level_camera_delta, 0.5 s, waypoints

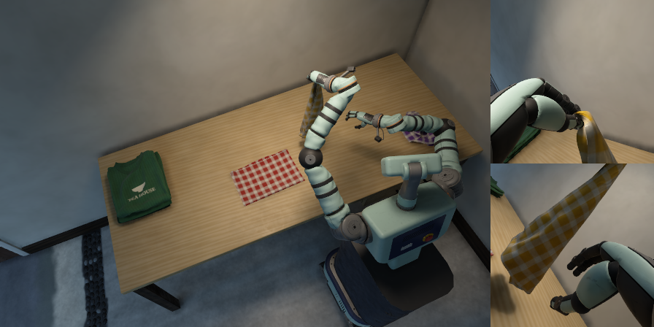R 376 1345 983, -40 86 30, -69 -50 52, 45, tips 13 10 104, 18 68 105, 3 68 105. L 179 1069 1015, -12 77 63, 89 36 -27, 0, tips 11 -35 105, 19 -40 105, 4 -39 106. Base. Camera 2394, -8 86 50, 100 9 0

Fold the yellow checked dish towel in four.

R506506490500510500501t500500500i500500501m500500500 L516502510514473490500t505467482i495522488m500512492 B500500500
